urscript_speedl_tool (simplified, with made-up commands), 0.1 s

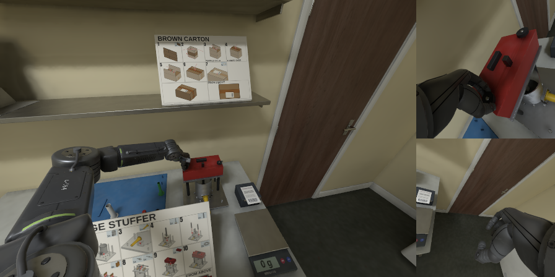R 453 277 157, 0 100 0, 50 0 87, 17, tips 14 19 90, 14 60 91, 5 37 63, -9 34 55, -18 33 50. L -122 534 578, -1 100 -1, -28 -1 -96, 21, tips 13 -22 104, 19 -55 105, 5 -56 104, -8 -34 50, -18 -33 45. Base. Head 30 31. Camera 785, 0 52 85, 100 0 0

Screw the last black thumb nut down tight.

right: speedl(in_tool([0.000, 0.000, 0.000, 0.00, 0.00, 0.00]), a=5)
right: rq_move(203)
right: set_thumb([0.000, 0.000, 0.000])
right: set_index([0.000, 0.000, 0.000])
right: set_middle([0.000, 0.000, 0.000])
right: set_ring([0.000, 0.000, 0.000])
right: set_little([0.000, 0.000, 0.000])
left: speedl(in_tool([-0.005, -0.008, 0.002, -0.02, -0.02, 1.04]), a=5)
left: rq_move(235)
left: set_thumb([0.000, 0.000, 0.000])
left: set_index([0.000, 0.000, 0.000])
left: set_middle([0.000, 0.000, 0.000])
left: set_ring([0.000, 0.000, 0.000])
left: set_little([0.000, 0.000, 0.000])
set_base([0.000, 0.000, 0.00])
set_head([0.00, 0.00])
